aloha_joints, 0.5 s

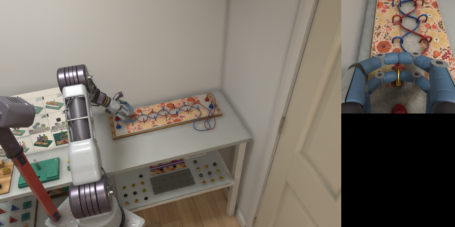R joints -43 49 92 121 -56 39, 866 295 42, 50 -51 -70, -70 -72 2, 0, tips 18 -4 131, 18 5 131, -18 9 131, -18 -10 131. Torso joints 376. Camera -12 -548 1082, 62 41 -66, 51 -86 -5
[-0.758, 0.853, 1.605, 2.114, -0.983, 0.684, 0.00, 0.018, -0.004, 0.131, 0.018, 0.005, 0.131, -0.018, 0.009, 0.131, -0.018, -0.010, 0.131, 0.376]

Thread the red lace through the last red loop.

[-0.803, 0.858, 1.598, 2.141, -1.009, 0.700, 0.00, 0.018, 0.008, 0.119, 0.018, -0.016, 0.112, -0.018, -0.014, 0.113, -0.018, 0.014, 0.113, 0.376]
